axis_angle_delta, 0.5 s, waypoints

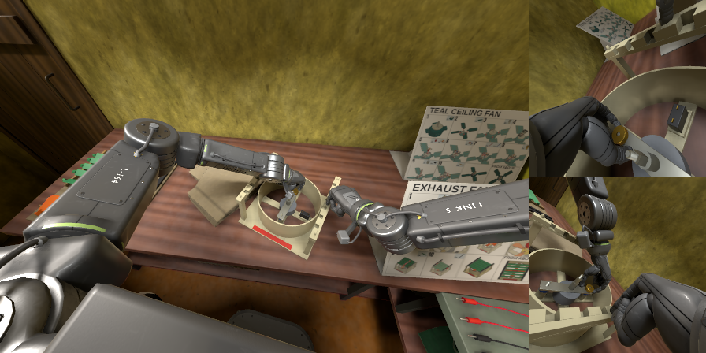R 465 -93 947, 30 18 -94, 82 45 35, 0, tips 18 37 68, 14 43 105, 5 37 63, -9 34 55, -19 32 50. L 551 12 860, 2 -2 -100, -76 65 -3, 20, tips 13 -17 104, 13 -62 105, 6 -36 62, -8 -34 54, -18 -33 49. Base. Head 14 49. Camera 126 18 1414, 64 16 -75, 24 -97 0

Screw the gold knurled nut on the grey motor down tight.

right position: 0.2 0.0 -0.9; rotation: -0.58 0.80 -0.15 0.7; thumb: 0.0 0.0 0.1; index: -0.1 0.7 0.1; middle: 0.0 0.0 0.0; ring: 0.0 0.0 0.1; little: 0.0 0.0 0.1
left position: 0.6 0.0 0.0; rotation: -0.04 -0.06 1.00 19.5; gripper: 1.3; thumb: 0.0 -0.3 0.0; index: 0.0 0.5 0.0; middle: 0.0 0.0 0.0; ring: 0.0 0.0 0.1; little: 0.0 0.0 0.1
base: 0.0 0.0 0.0
